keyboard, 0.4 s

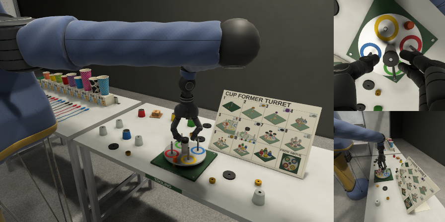R 82 578 1000, 0 100 -1, -100 0 6, 41, tips 0 -33 177, 15 31 178, -15 31 178. Base. Camera 710, -1 40 91, 100 2 0

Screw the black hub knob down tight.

> a1 w1 q41
